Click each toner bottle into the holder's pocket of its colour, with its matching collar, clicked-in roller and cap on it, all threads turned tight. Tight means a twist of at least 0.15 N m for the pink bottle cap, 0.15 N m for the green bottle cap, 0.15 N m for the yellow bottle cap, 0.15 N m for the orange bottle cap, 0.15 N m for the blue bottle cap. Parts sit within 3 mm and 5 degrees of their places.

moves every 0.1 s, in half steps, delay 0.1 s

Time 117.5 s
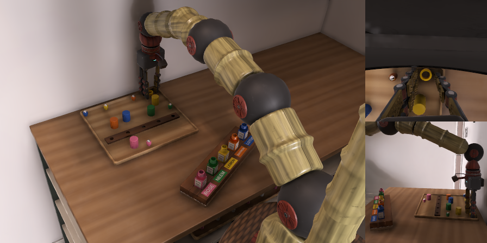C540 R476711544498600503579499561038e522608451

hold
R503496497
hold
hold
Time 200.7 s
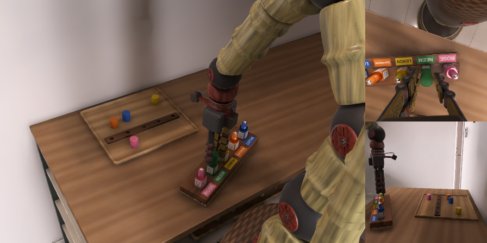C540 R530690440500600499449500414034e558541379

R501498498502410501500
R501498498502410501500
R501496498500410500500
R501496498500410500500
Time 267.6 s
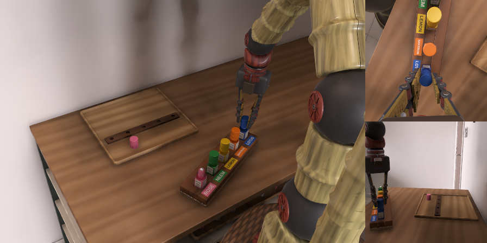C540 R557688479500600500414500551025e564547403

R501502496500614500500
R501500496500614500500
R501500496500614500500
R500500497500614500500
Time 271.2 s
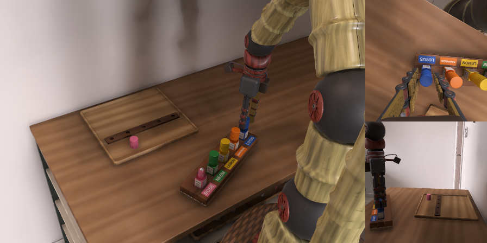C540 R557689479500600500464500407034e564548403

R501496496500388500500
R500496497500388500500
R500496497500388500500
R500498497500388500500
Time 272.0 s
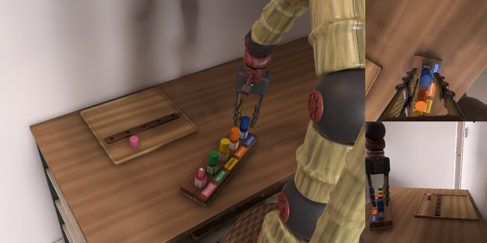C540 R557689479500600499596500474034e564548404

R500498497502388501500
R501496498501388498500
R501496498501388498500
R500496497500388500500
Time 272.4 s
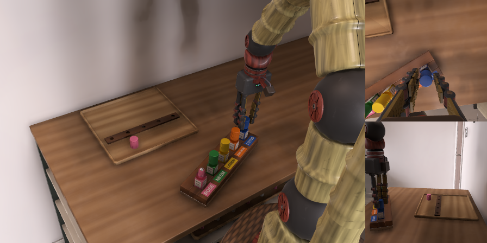C540 R557689479500600500584500554034e564548403

R500498497500388500500
R500498497500388500500
R500496497500388500500
R500496497500388500500
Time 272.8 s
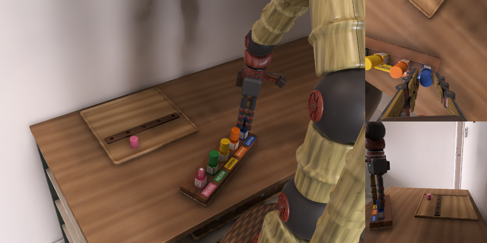C540 R557689479500600499517501599034e564548404

R500496497503388500500
R500496497503388500500
R503496497500388500500
R503496497500388500500
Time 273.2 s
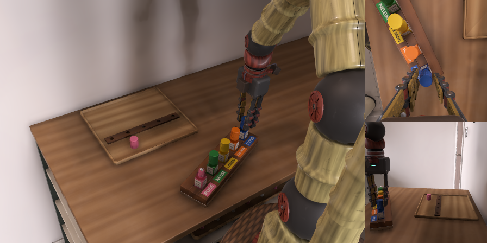C540 R557689479500600500438500578034e564548403

R501498498500388500500
R500498497500396500500
R500496497500434500500
R500496497
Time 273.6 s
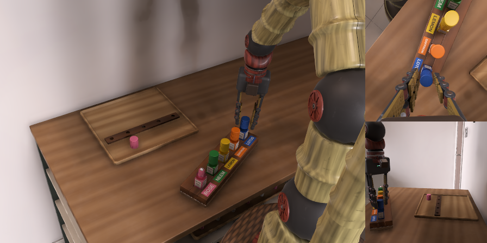C540 R557689479500600499401500513034e564548404

R500496497
R500496497500500500486
hold
hold
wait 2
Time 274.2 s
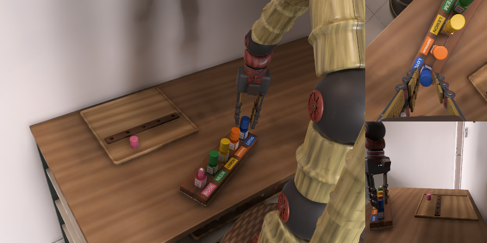C540 R557689479500600499400500509034e564548404

hold
hold
hold
hold
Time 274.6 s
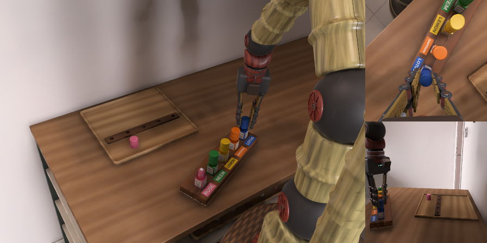C540 R557689479500600499400500509025e564548404

R501498498500500500493
R501498498500500500504
hold
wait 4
R501498496503546500500
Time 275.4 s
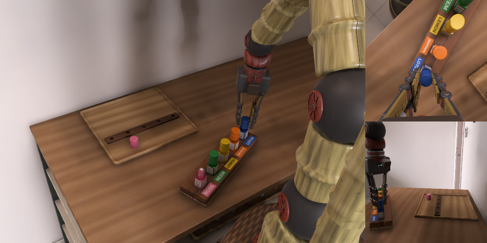C540 R557689479500600499400500509025e564548404

R501498496501592498500
R501498498500612500500
R501498498500612500500
R501498496500612500500
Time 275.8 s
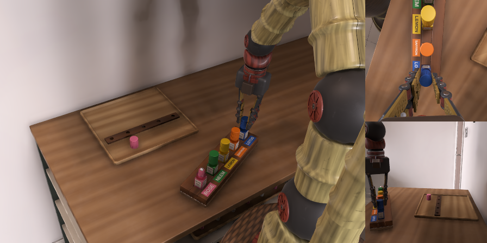C540 R557689479500600500419500559025e564548404

R501498496500612500500
R500498497500612500500
R500498497500612500500
R500498497500612500500
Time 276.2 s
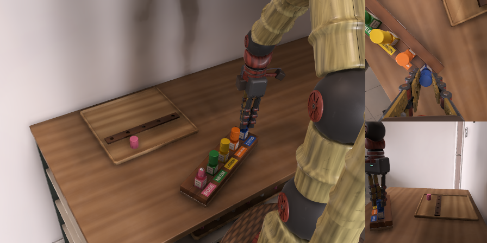C540 R557689479500600500489500599025e564548404

R500498497500612500500
R500498497500612500500
R500498497502612501500
R500498497502612501500
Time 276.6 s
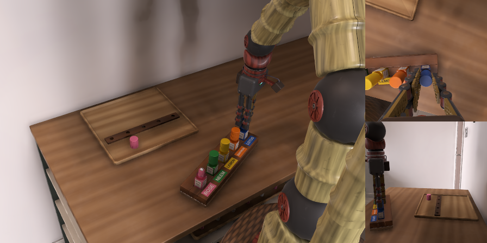C540 R557690479501600500574500568025e564548404

R500498497500614500500
R500498497500614500500
R500498497502612501500
R500498497502612501500
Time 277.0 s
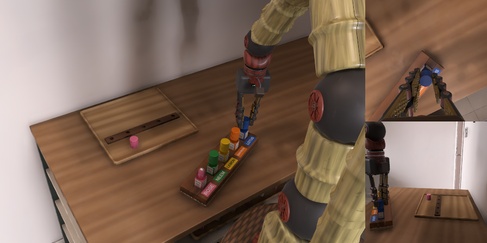C540 R557690479501600499600499500025e564548404

R500498497502612501500
R500498497500612500500
R500498497500612500500
R500498497502612501500
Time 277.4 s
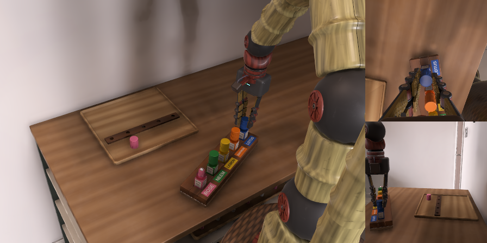C540 R557690479501600499560499420025e564548404

R501498498502612501500
R501498498500612500500
R501498498500612500500
R501498498500612500500
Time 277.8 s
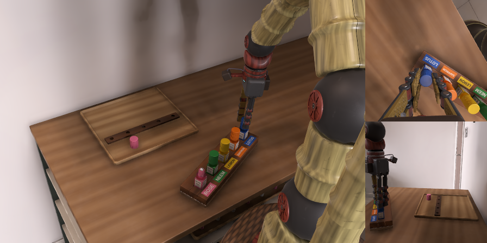C540 R557690479500600499491499400025e564548404

R501498498500612500500
R501498498500612500500
R501498498500606500510
R501498498500566500509
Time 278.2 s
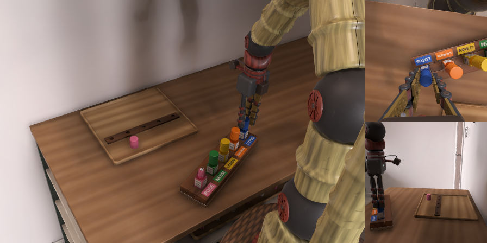C540 R557690479500600499414500448025e564548404

R501498498500524500500
hold
hold
hold
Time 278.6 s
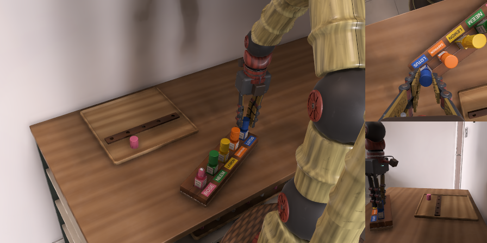C540 R557690479500600499406500466027e564548404

hold
hold
R498496496500494500500
R500496497500462500500
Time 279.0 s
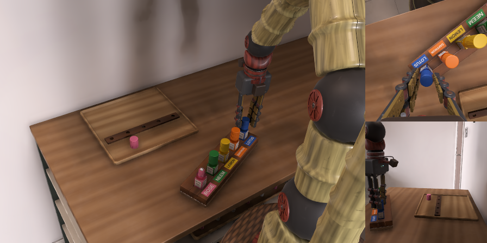C540 R557690479500600499406500466034e564548404

R500496497503428500500
R501496498502414501500
R501496496500410500500
R503496497500410500500
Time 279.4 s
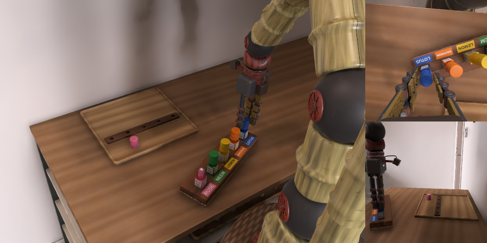C540 R557690479500600500429500430034e564548404

R500498497500410500500
R500496497500410500500
R500496497501410498500
R500496497501410498500
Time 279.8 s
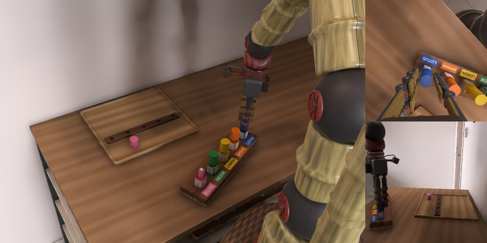C540 R557690479500600499489499401034e564548404

R500498497500416500500
R501498498500448500500
R501496498500482500500
hold
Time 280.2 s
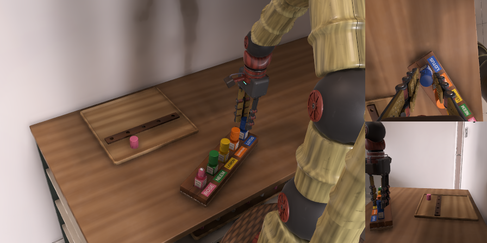C540 R557690479500600500544500410034e564548404

R500496497500500500486
hold
hold
hold
hold
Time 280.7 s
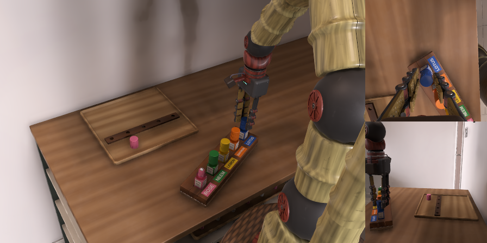C540 R557690479501600500544499410033e564548404

hold
hold
hold
R500496497502508501493
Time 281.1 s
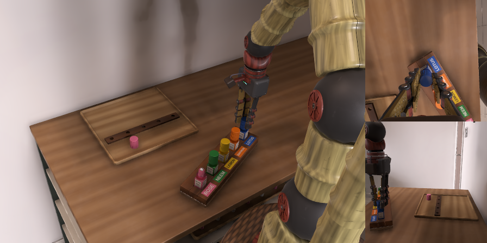C540 R557690479501600499544499410025e564548404

R500496497502542501500
R501496498500578500500
R501496498500594500500
R500496497502598501500
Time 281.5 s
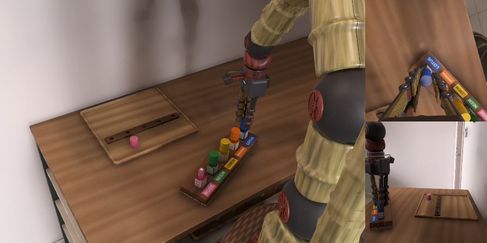C540 R557690479500600499516499401025e564548404

R500496497500598500500
R501496498500592500500
R501496498500558500500
hold
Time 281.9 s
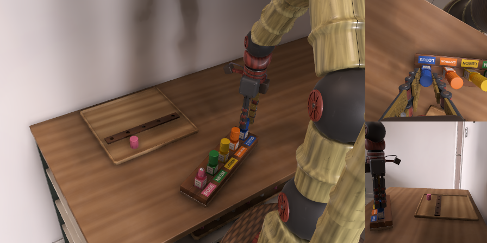C540 R557690479500600499448500415025e564548404

hold
hold
R503496497501502498511
hold
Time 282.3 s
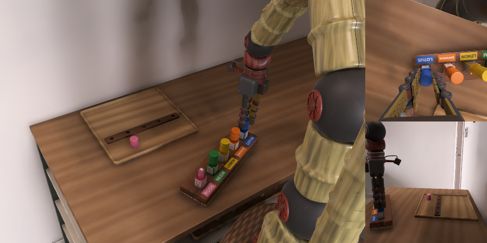C540 R557690479500600499440499420025e564548404

hold
hold
hold
hold
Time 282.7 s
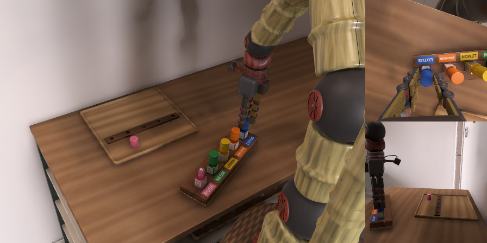C540 R558690479500600500440500420035e564548404

hold
hold
hold
hold
R500468497
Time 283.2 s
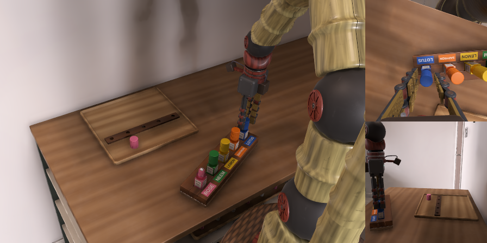C540 R557690479501600500440500420036e564548404

R494440498502494501503
R477438496502462501500
R454458492500428500500
R427480493498412499500
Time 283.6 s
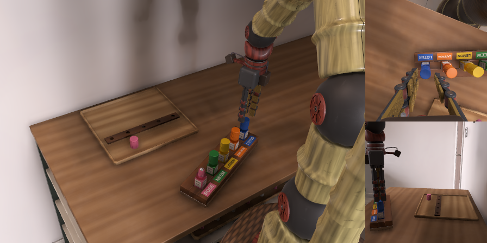C540 R555681479500600500449500414036e564545399

R409494493500410500500
R400504489499410502500
R398510487499408502500
R398516487499408502500
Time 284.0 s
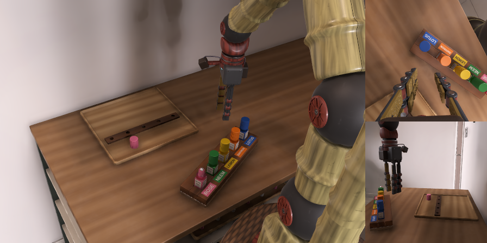C540 R537680478501600500513500401039e557545398

R398522490500410503500
R398524490500410503500
R400524489502408501500
R400524489502408501500
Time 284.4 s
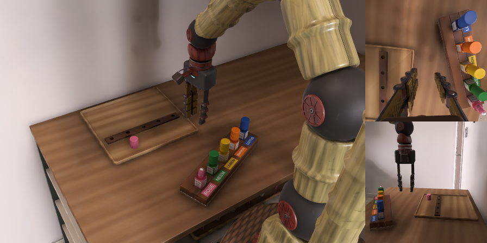C540 R515684476501600499573499432039e548548402

R398524487500410503500
R398524490500410503500
R400524491500408503500
R403524491500408503500
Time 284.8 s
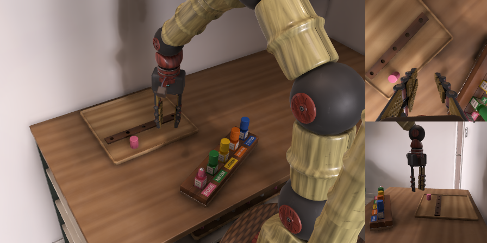C540 R493690474501600500600499493039e536554406

R408522491500410503500
R424522494500410503500
R444524495502412501500
R467524496502434501500
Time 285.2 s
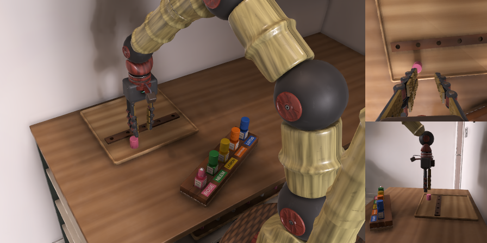C540 R472696472501600500577500564039e523561410

R484522497500460503500
R496512499499480502500
R500502500
hold
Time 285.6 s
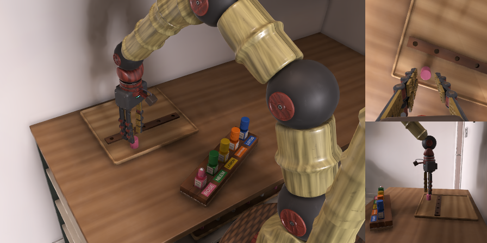C540 R468701472501600499556500583039e521564411

hold
R503510497
R504522495
R504532495
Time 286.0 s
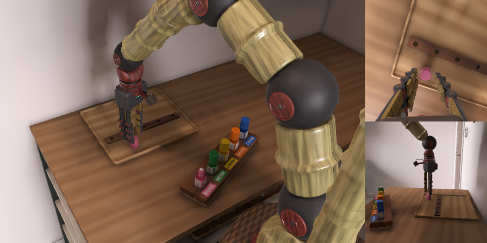C540 R468701472500600499556500583039e521564411

R501530498
R501520498
R501508498
hold
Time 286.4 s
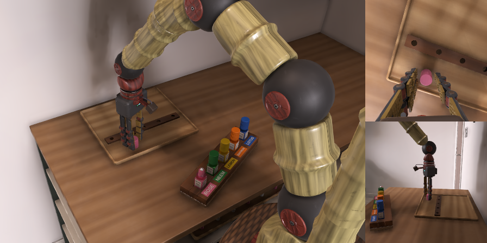C540 R468708472500600499556500583039e519568413

hold
R501496498502500501481
hold
R503498500500500500500
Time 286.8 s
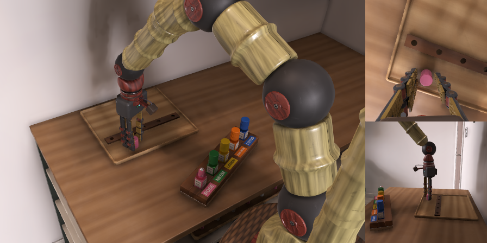C540 R468709471500600500556500583039e519567413

R503498500
hold
R501496498
hold
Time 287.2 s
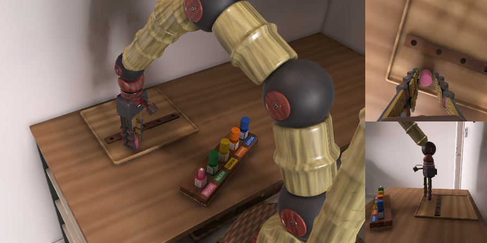C540 R468709472500600500556500583026e519568413

hold
hold
R501496498500500500492
hold
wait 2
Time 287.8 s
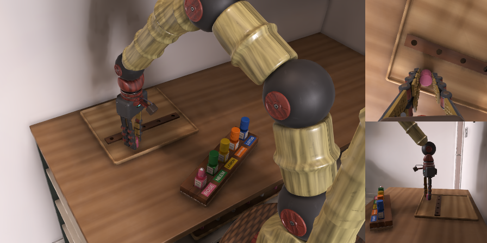C540 R468709471500600500556500583025e519567413

hold
hold
R501498498500500500504
hold
hold
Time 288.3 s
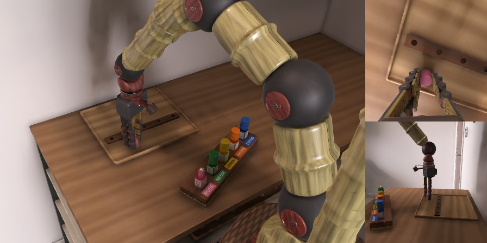C540 R468709471500600500556500583025e519568413

hold
R509468492500478500500
R521440484500452500500
R545430462502428501500
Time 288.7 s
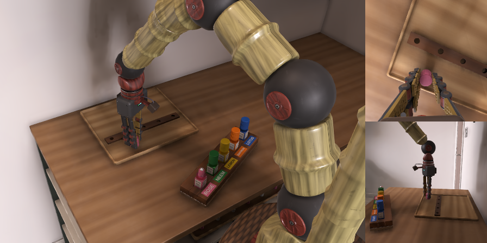C540 R470703470500600500541500591025e522563410

R568442442500410500500
R579448431500402500500
R582450431498400499500
R583450429500398497500
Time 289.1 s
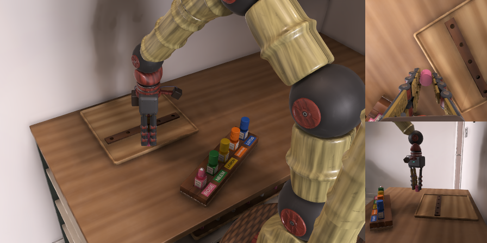C540 R484693458499600501482499598025e532553400

R583450429500398497500
R585450428500398497500
R585450428500400497500
R583456429500400497500
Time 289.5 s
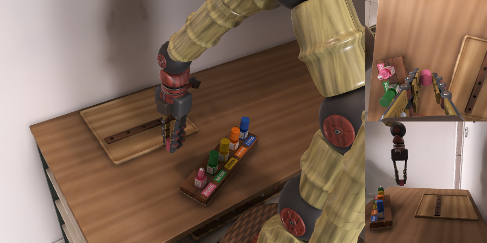C540 R504681441499600501414499552025e551540379

R582464431497398497500
R572482440497398497500
R558500453500404497500
R537516469500432497500
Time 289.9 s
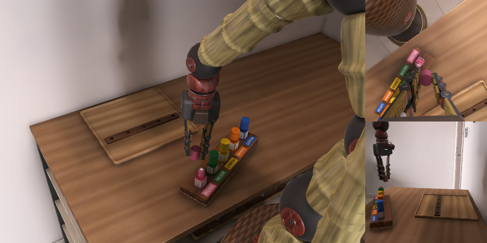C540 R517677429499600500401499488025e560537367

R517522486498464499500
R507516495498484499500
hold
hold
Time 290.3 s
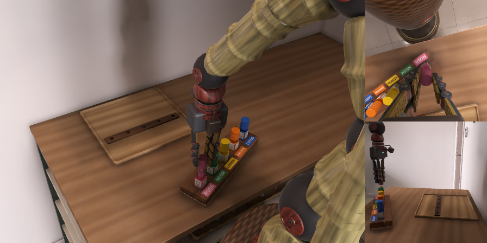C540 R521681426501600499407501463025e562537366

R504496498
hold
hold
R502498501
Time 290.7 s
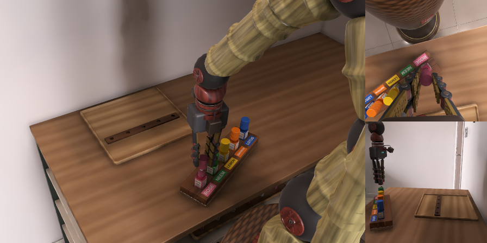C540 R521681426501600500407500463025e562537366

R502498501
hold
R503498500
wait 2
R503500500
R503504500
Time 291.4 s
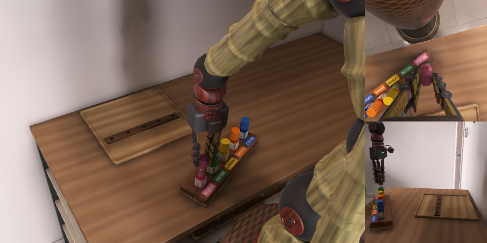C540 R521681426501600500407500463025e562537366

R501506498
R501508498
R501508498
R503508500
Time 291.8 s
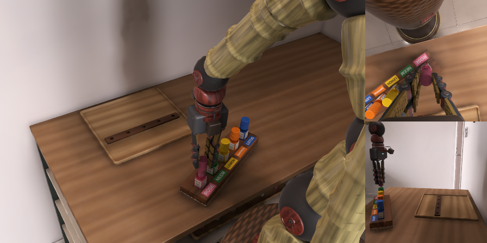C540 R521683426501600499407501463025e560538368

R503508500
R503508500
R501508498
R501510498
